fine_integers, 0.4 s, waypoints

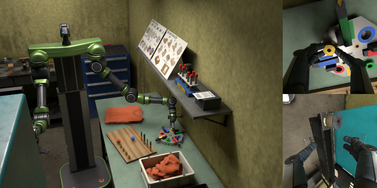R 778 -341 250, 67 -7 -74, 74 -7 67, 70, tips 0 -44 146, 12 43 147, -12 43 147. L 416 744 57, -3 4 -100, 93 -36 -4, 22, tips 0 20 144, 12 -19 146, -12 -19 146. Base. Camera 2133 -185 1386, -83 31 -46, 36 93 -1
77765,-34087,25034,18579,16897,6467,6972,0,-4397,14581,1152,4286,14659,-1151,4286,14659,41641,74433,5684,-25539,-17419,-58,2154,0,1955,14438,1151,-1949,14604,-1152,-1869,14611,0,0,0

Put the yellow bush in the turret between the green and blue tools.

77738,-34098,25050,18580,16895,6474,7031,0,-4499,14575,1151,4353,14670,-1152,4353,14670,41678,74356,4672,-25530,-17404,-41,697,0,118,13658,1151,-299,13950,-1152,-371,14030,0,-2,-5
